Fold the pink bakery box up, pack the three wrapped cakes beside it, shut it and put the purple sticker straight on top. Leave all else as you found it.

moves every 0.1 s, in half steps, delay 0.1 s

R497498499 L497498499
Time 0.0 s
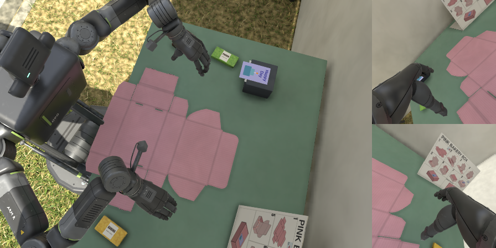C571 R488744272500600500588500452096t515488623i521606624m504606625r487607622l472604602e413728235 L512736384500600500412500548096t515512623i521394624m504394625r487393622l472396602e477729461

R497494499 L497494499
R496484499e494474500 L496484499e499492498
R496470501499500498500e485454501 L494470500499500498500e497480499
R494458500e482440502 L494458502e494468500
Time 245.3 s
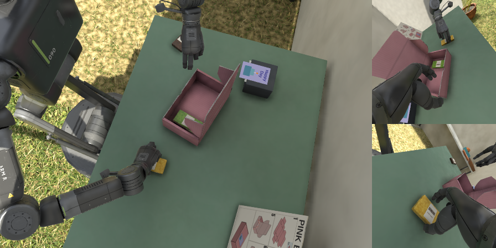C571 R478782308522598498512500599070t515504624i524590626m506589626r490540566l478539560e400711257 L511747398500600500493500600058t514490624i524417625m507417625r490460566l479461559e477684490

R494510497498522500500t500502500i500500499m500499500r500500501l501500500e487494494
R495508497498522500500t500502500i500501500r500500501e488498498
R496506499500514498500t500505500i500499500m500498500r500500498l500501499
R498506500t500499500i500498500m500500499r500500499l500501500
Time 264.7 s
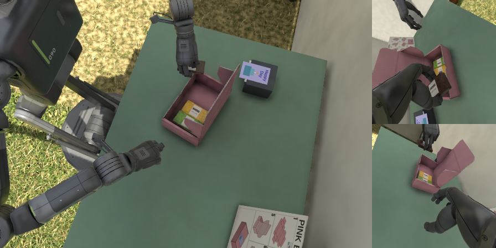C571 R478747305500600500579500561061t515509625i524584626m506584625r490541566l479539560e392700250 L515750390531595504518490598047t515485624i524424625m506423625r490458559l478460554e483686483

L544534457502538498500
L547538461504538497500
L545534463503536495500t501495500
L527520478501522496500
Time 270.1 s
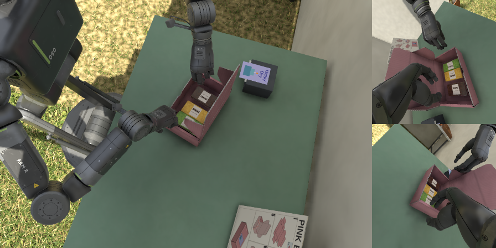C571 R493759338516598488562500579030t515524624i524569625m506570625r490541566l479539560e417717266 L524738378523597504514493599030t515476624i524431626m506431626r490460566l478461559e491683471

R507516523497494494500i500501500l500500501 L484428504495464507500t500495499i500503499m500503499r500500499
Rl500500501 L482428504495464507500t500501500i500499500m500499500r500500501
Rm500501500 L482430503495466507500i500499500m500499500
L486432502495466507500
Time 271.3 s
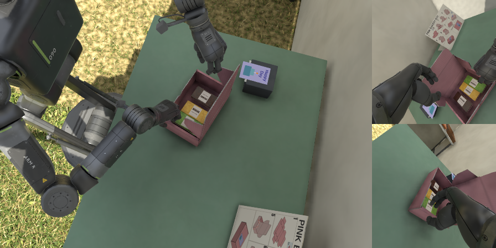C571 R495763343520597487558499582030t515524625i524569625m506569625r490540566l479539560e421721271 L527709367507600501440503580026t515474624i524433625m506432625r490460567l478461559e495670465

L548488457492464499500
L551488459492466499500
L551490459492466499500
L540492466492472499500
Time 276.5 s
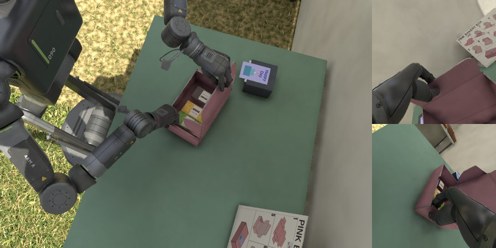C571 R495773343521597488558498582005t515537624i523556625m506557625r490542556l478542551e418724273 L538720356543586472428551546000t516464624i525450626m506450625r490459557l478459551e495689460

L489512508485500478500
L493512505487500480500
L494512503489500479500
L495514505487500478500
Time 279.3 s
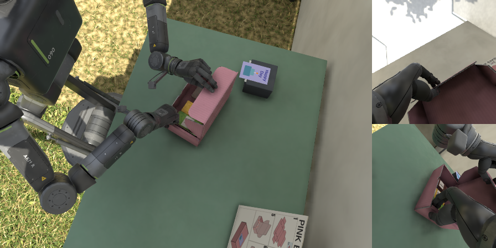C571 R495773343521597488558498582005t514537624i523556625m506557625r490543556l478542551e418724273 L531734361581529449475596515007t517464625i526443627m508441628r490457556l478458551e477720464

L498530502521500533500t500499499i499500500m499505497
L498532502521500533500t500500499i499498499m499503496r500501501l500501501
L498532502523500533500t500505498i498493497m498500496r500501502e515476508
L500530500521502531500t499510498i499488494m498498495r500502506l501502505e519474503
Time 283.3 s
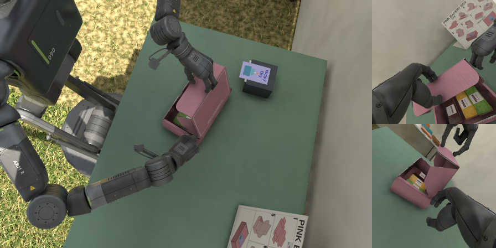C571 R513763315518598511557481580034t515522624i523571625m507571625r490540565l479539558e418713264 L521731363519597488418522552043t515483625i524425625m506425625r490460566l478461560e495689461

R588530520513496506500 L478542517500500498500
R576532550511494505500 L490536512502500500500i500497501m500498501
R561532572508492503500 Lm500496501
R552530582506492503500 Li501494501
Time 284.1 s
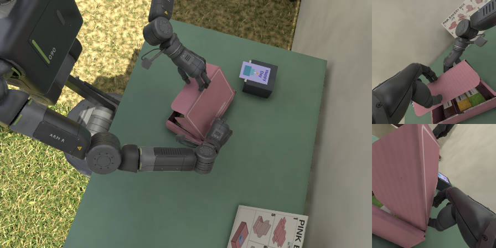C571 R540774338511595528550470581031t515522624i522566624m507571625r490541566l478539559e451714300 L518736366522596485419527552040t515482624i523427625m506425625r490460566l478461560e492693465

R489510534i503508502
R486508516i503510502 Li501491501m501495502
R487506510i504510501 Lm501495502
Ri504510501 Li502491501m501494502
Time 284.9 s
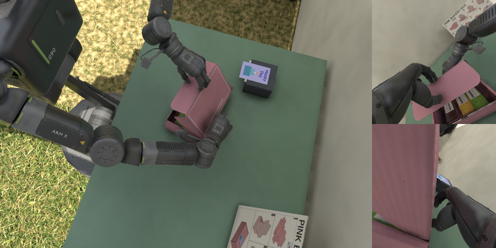C571 R540775342512594531550468581033t515522624i523570625m507571625r490541566l478539559e453714305 L518735366524596485419529550037t515481624i523429625m506428625r490460566l478461560e492693465

R497500506 L502514498492492483500t502471492i499511497m499512496r500500497
R496498503i504507501 L502514500489496479500t502478494i500507498m500510497l501500497
L500512500489498477500t501494499i500501501m500503500r500500497
Ri501503500 L498512500489498477500t499508503i501495502m500497502r500500497l500500498e487524508
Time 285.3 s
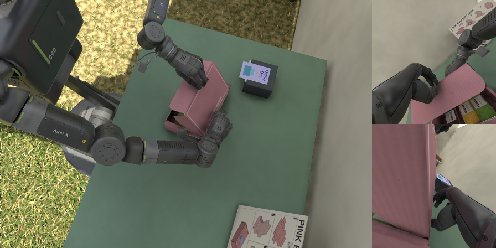C571 R540775343511595531549468581036t515522624i526576626m507571625r490541566l478539559e453713306 L519736365538590478421543544000t517455618i522441622m506439621r490460563l479461557e490699465

Ri501501500 Lt499513505i501493503m500495503r500500497l500500498e492514503
Ri500501500 L502508500499500496500t499515505i501492502m500495501r500500497l500500498
Ri500499500 Lt498519506i501494502m500496502r500500502l500500502
Lt498521504i500495501m500495501
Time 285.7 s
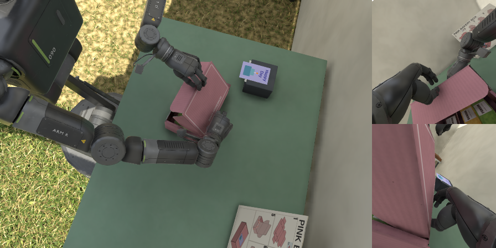C571 R540775343511595530549468581036t515522624i525576626m507571625r490541566l478539559e453713306 L518737365545586475425552542014t517463621i523434625m506434624r491460559l479461554e488702466

Ri500499500 Lt497520503
Ri500498500 L504506499503498504500t498516501i500496500m500496500r500500502l500500502
L501504496508494513500t499516500i500492500m500492500r500500502
Ri499498500 L499506494513492520500t499512499l500500502
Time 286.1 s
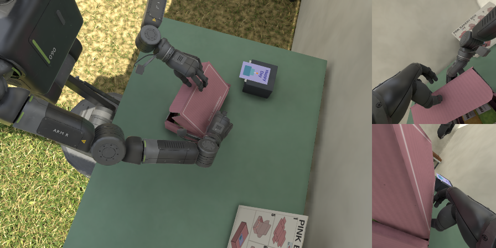C571 R540775343511595530548468581035t515522624i525574626m507571625r490541566l478539559e453713306 L519738365543587476423549542041t514485625i523429625m506429625r491460563l479461558e488702466

L497510496514496524500t500508499r500500502
Ri500498499 L496514499514498526500t500502500m500499500
Ri500498499 L496518501514500524500t501499500
Ri500498499 L494520501511500521500t501496500
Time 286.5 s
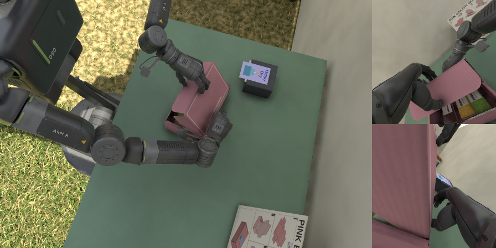C571 R540775343511595530548468582034t515522624i524572625m507571625r490541566l478539559e453713306 L518741365527595487415530543056t514494624i523422625m506422625r491460565l478461559e491699462

L492522501508500517500t501491500i500504499m500504499e507492491
L488520504506500511500t501483499i500508499m500507498r499499498l500500498
L483510506t501490500i500504499m500504499r500500497
L477504509500500498500i500504500m500504500r500500497l500500497
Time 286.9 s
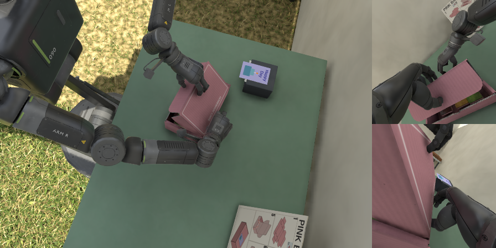C571 R540775343511595530548468582034t515522624i524571625m507571625r490541566l478539559e453713306 L516745366516598492412518544045t515485624i524426625m506426624r490460564l478461558e492698460

L475500512497500494500t500497500i500505500m500504500r500500498
Ri500500501 L479500509
L489500506t501496500i500505500m500505500r500499499l501499499
Lt500495500r500499498l501499498
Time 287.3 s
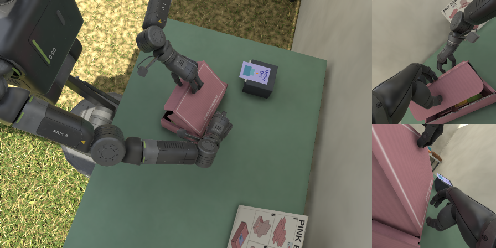C571 R540775343511595530548468582034t515522624i524571625m507571625r490541566l478539559e453713306 L512746368518598491413521544041t515484624i524428625m506427625r490460562l478461556e490699462

Lm500504500r500499498
L498498498t500497500r500499498
R495498505 L498500498t500498500i499502500m500502500
R488498514 L502504498500502498500t500499500m500501500r500500501l500500501
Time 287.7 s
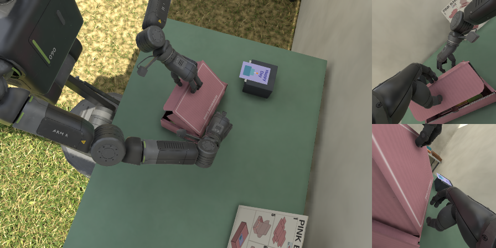C571 R540775343511595530548468582034t515522624i524571626m507571625r490541566l478539559e453713306 L512746368518598491413520544039t515483624i524429625m506429625r490458560l479460554e490699462

R484498516 L502506498t500499500i500501500r500501502l500501502
R486496514 L502508498497502494500t500499500r500501503
R489498510 L501512496495502491500i500499500l500501502
R494498503i500501500 L502516498495500491500r500500502
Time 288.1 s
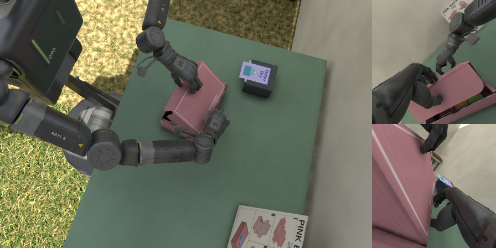C571 R537775346511595530548468582034t515522624i524571626m507571625r490541566l478539559e450716303 L512747367521597489414524545040t515485625i524430625m506430625r491459562l479460556e490700463

L500520500497500490500
L498524500494500489500t501499500l500500501
Ri501501499 L498526500494500489500t500497500i500496500m500495500r499500502l500500502e491518505
R496498503 L496524503494500489500t501498500i500494500m500493500
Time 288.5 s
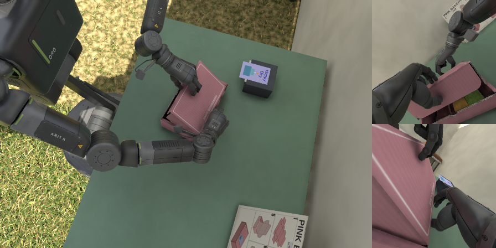C571 R537775346511595530548468582034t515522624i523571626m507571625r490541566l478539559e449717303 L512751367527595486416531544041t514485625i523429625m506430625r491459564l478461558e488704464

L496520501494500489500m500493500r500500502
Lt501497500i500496500
Ri501502501 Lm500499500
Li500499500
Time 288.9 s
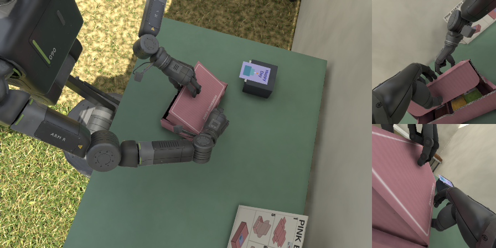C571 R537775346511595530549468581034t515522624i523570625m507571625r490541566l478539559e449717302 L512755368532593483418536543048t515486625i523422625m506422625r490459565l478461559e486707465

Lt501496500
Ri501502500 L498504500497500496500i500501500r500501502
L494514503494500489500
L490522503492500483500t501495499
L490526503489500481500r499500502
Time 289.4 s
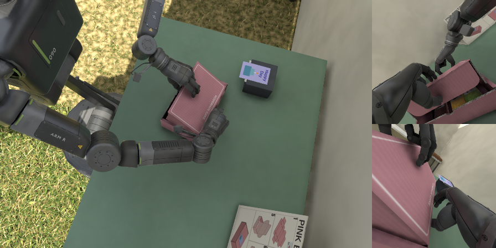C571 R537775346511595530549468581034t515522624i523571625m507571625r490541566l478539559e449717302 L511756368537591481419541543048t515485625i523423625m506422625r490460566l478461559e485708465

Ri501502501 L490524503489500481500t501495499
L492522503490500483500
L494516503492500487500t501494500
L498508500r500499502
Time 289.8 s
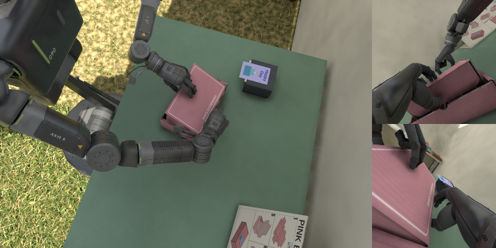C571 R537775346511595530549468581034t515522624i523571626m507571625r490541566l478539559e449717302 L510761369547585475425553539048t515485624i523423625m506422625r490460566l478461559e480714467

Ri502502500
Lt501494500
hold
L500498498503500504500t501499500i500494500m500495500
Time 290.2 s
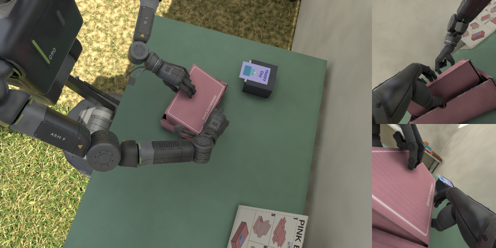C571 R537775346511595530549468581034t515522624i524571626m507571625r490541566l478539559e449717302 L509761369549584475426555539047t515485625i523423625m506422625r490460566l478461559e479716467

L498500500508500515500t501505500i501489500m500492500e514484496
Ri501502500 L496502503512500525500t501506500i501489500r501500502
L494502503514500530500t501506500i500496500m500496500
R500494498 L490502503516500530500t501504500
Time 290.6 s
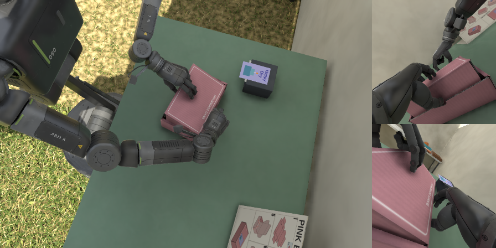C571 R537775346511595530549468581034t515522624i524572626m507571625r490541566l478539559e449717302 L509762370537591481420542542062t515490625i524412626m506414625r490460567l478461559e481713467

R507486491i500501500 L488506504516500530500r500500499e523474489
R509466481500500500500e510478484 L488510502514500528500t499501500i500502500
R498436468503502504500i499499500 L492512501512502525500
R479422454505504507500i499498500 L494514501511502521500m500504500
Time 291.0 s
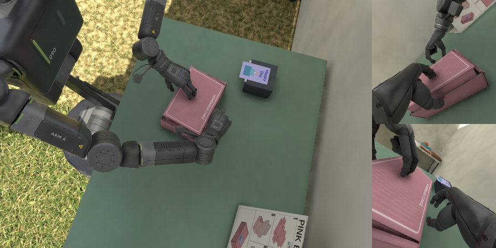C571 R539770344510595530549469581035t515522624i524573626m507571625r490541566l478539559e450715301 L506764371518598491413520545066t516493625i524413626m506411625r491460567l478461559e485708464

R462428443506506511500 L496514499508500515500
R447446437508508513500 L496514499505498509500m500505500
R436464432508508515500 L496516501
R428478433508508515500e438500430 L496514501
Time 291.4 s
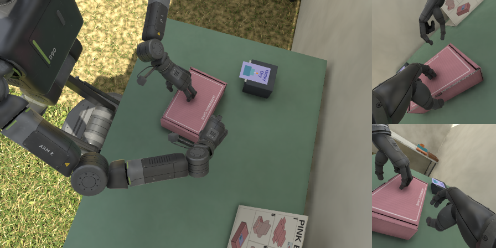C571 R530757332505594534555469577034t515522624i524571626m507571625r490541566l478539559e443713285 L506768371508600496412509546064t515493625i524414626m506413625r490460567l478461559e487707463

R422490434510508515500e430502433 L496514501
R419500439510508513500e425504440 L494514499
R417508443508506513500 L491512491
R431508453506504511500 L485510480
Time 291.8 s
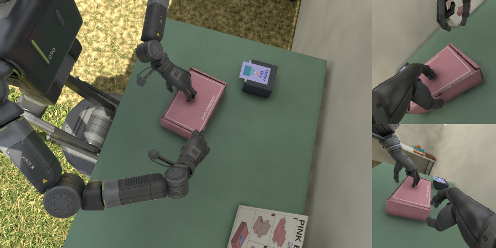C571 R513755318498592540563470572034t515522624i524571626m507571625r490541566l478539559e427714271 L506768371510599495412511546064t515493625i523414625m506414625r490460567l478461559e486708462

R464504477 L477508465
R491500495 L472508456i501500500m501501501
R500500500500500502500 L471508450m501500501e509516446
L469508450e508514444
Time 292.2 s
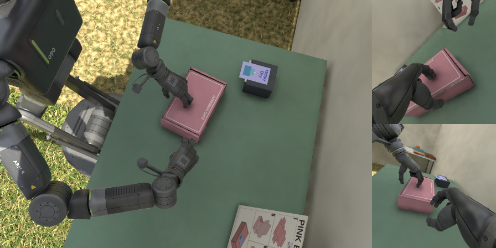C571 R506756314495591542565471570034t515522624i524571626m507571625r490541566l478539559e419714266 L502768363510599496411511545063t515493625i524413625m505416625r490460567l478461559e487711456

R500498500 L469508450m502499501
L472508456m502498502
L477508467
L485502480i500501500m502498502
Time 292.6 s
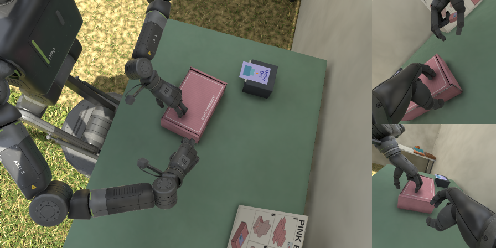C571 R506757314494591542565472570034t515522624i524571626m507571625r490541566l478539559e419714266 L497768354510599496412510545064t515493625i524413625m506415625r490460567l478461559e488714445

L491490493
L496472499m502498501
L500448502m500499500e516474502
L500446502m499500499
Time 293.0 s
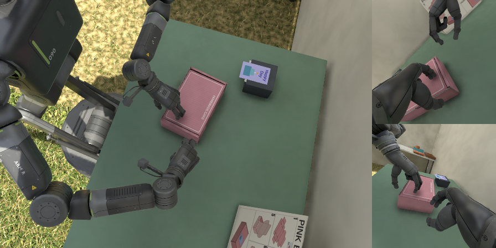C571 R506757313494591542565472570034t515522624i524571626m507571625r490541566l478539559e419714266 L495764352508600496412509546065t515493625i524414625m508413626r490460567l478461559e489714443

L500468502
hold
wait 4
R499498504
hold
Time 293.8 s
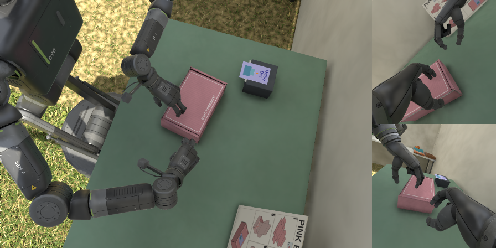C571 R506757314494591542565472570034t515522624i524571626m507571625r490541566l478539559e419714265 L496759352508600496412509546064t515493625i524414625m507413626r490460567l478461559e491710442

hold
hold
R511498551490496497500 L521496535494498489500t500496500i500505500m500505500
R524498598479492495500 L546494568489496479500t500490500i500511500m500511500
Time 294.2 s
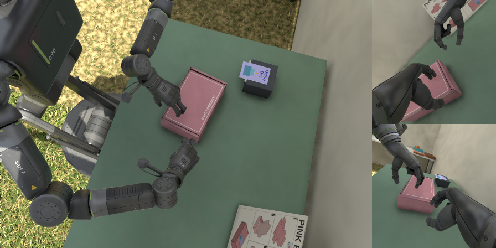C571 R506757314494591541565472570034t515522624i524571626m507571625r490541566l478539559e419714266 L496759352509600495412510546064t515493625i524414625m507413626r490460567l478461559e491710442

R531498623473490496500 L557494587486494476500t500489500i500512500m500512500e481484598
R531502623473490496500 L559494587486494476500t500489500i500512500m500512500e477480594
R526510615475490495500 L556496579488496475500t500490500i500512500m500513500e472482587
R524520612477492495500 L555496577488494475500t500490500i500505500m500506500e467484581
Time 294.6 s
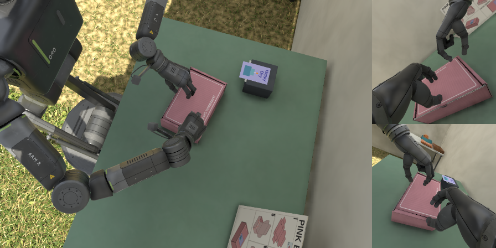C571 R513758339494597523559484579034t515522624i524571626m507571625r490541566l478539559e431714273 L509758370526596487413529541037t515480625i524429625m507428626r490460567l478461559e487708461

R524528610479492495500 L559494575488494473500t500495500i500505500m500505500e466484573
R520532602481492495500 L561496574488494473500t501492498i499505499m499505498r500500498e465484566
R514530569 L565498572490494475500t500498500i500502500m500502500r500500499e465486555
R506526527 L564498570490494475500t500495499i500502499m500503499e470488545
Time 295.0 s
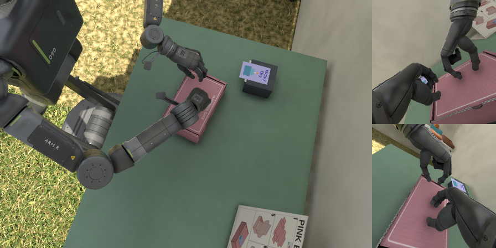C571 R518764361496600508553495584034t515522624i524571626m507571625r490541566l478539559e445714288 L523757386545588481419548534020t516471624i523436625m506436625r491460566l478461559e480704477

R500524502 L568500565490494473500t501488497i499505498m500505498r499500498l501500498e475492536
R495524495500500500500 L567502561490494473500t499500500i500499500m500499500r499500500l501500500e477498525
R492524487 L571500561490494473500t499504501r500500501e482500519
R487524478 L573504560490494475500t499507502
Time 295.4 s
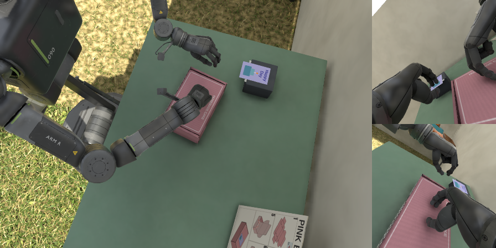C571 R519766362497600507554495584034t515522624i524571626m507571625r490541566l478539559e447714292 L538757400561576477429565526013t515466623i523438624m506438624r490460565l479461558e474702485

R479524463t500500501 L569514545490494475500l500500501
R472522447 L562526524490494473500
R467522434t499493502m499497500 L549548489492494473500
R462522429t499489503m499496500e461500453 L533562465492494475500
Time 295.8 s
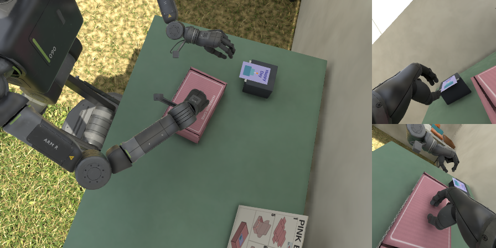C571 R516766357498600508553494584027t516531623i524571626m507575625r490541566l478539559e443715288 L553761409575561475442579518020t515471624i524435625m507436625r490460566l479461560e473706484

R462522433t499487503m499495500e464498457 L516542468496496484500
R467522440t498484503 L504514485
R474522455t498481503m499495500
R479520467t497479503
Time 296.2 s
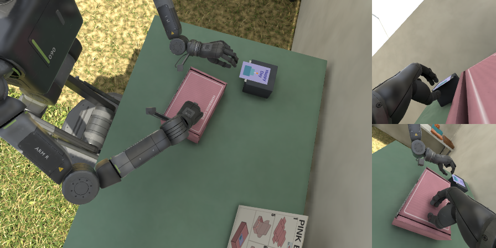C571 R510766346498600509554493584024t516533623i524571626m506573625r490541566l478539559e436714278 L557768404581553475449585515020t515471624i524435625m507436625r490460566l479461560e474716473

R487504480t497477503m500496500 L500498498
R492486489t497476502
R498458486t498479501m501501500
R501436482m500503500
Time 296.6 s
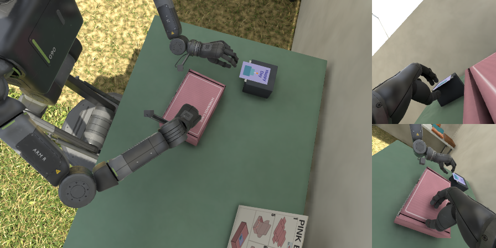C571 R509765343496600508554495584042t514513625i524571626m506568625r490541566l478539559e435713276 L557768403581553476449585515020t515471624i524435625m507436625r490460566l479461560e474716473

R498452486t501505500m500503500
Rt502513499
Rt502514499
hold
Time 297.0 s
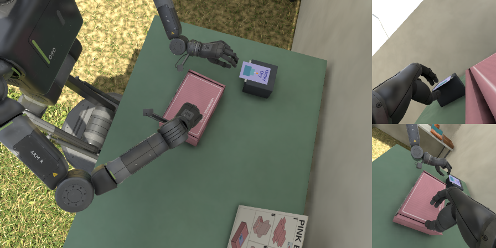C571 R509757341497600508554495584040t515517625i524571626m506571625r490541566l478539559e435710273 L557768403581553476449585515020t515471624i524435625m507436625r490460566l479461560e474716473

hold
hold
R498498498
R497498496 L495496497
hold
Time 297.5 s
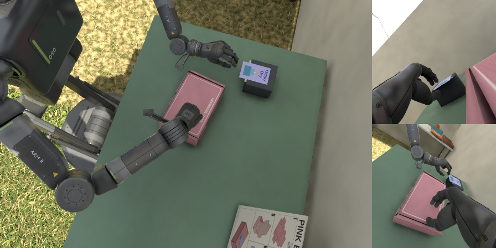C571 R509757341496600508554495584035t515522624i524571626m506571625r490541566l478539559e435710273 L557768403581553476449585515020t515471624i524435625m507436625r490460566l479461560e474716473

hold
hold
R493528509
R490554518
R492554515
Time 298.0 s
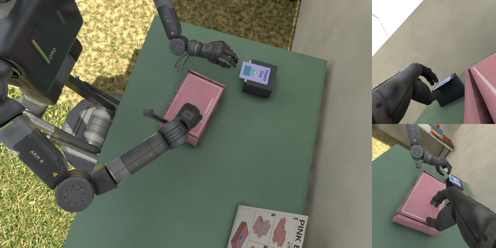C571 R509759341497600508554495584035t515522624i524571626m506571625r490541566l478539559e435711274 L557768403581553476449585515020t515471624i524435625m507436625r490460566l479461560e474716473

R495536507
R496522499
R491524491
R488524484
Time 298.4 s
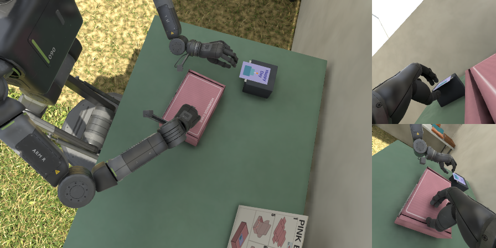C571 R508766343497600508554495584035t516522624i524571626m506571625r490541566l478539559e434714276 L556768403581553476449585515020t515471624i524435625m507436625r490460566l479461560e474716473

R484524474t499500501
R478522461i500498500m500498500e474500475
R471522450t499499500i500496499m500494499r500500498l501500499
R465520438t500499500m500492499r500500497l501500497
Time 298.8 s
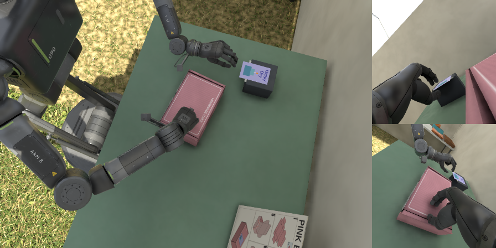C571 R507766340498600508553494584027t516531623i524571626m506575625r490541566l478539559e431714273 L556768404581553476449585515020t515471624i524435625m507436625r490460566l479461560e474716473

R465520440t500497500i500497499m500494500
R468520448t500496501i500499500m500497501r500500497l500500497
R473518455t499494502r500500497
R479518467t499493502i500501501r499501498l500501499
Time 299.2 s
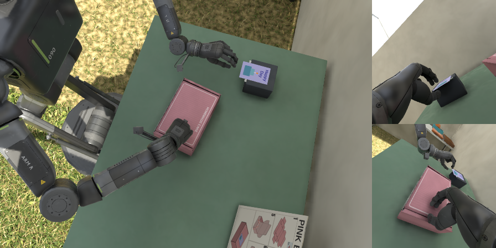C571 R501767330498600509554494584023t516531622i524567624m507569624r490540563l479539556e424712267 L556768403581553475449585515020t515471624i524435625m507436625r490460566l479461560e474716473

R485516478m500500501r499501500
R491504491t499492502i500501500r500500501l500500501
R497490496501500504500t499491502r500500502l500500502
R508478485511504505500
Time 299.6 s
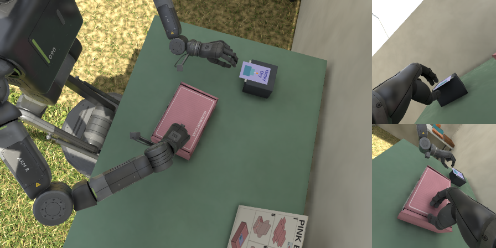C571 R499767326498600508554494584023t516530623i524568625m507568624r490541561l479540555e421712265 L557768404581553476449585515020t515471624i524435625m507436625r490460566l479461560e474716473

R516470468523510505500t500497500i500503500m500502500r500500502
R516470457529512506500t500498500m500502500r500499503l501499503
R518470455533512505500t500499500r500499503
R518470455531512504500r500500502l500500502
